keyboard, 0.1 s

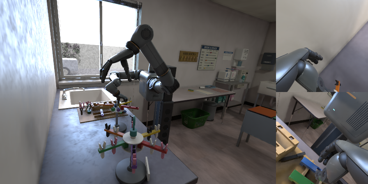R -114 468 1127, 5 100 4, 81 -6 59, 23, tips 17 27 123, 25 65 124, 6 68 124, -13 40 66. L -88 121 601, 0 100 0, 97 0 25, 96, tips 17 13 122, 29 -106 123, 6 -107 125, -18 -107 121. Base. Camera 535, 2 28 96, 100 -6 0

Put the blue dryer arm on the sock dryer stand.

R> f6 x6 thumb 0 6 -1 index 0 -2 -1 middle 0 -3 -1 ring 0 0 -1
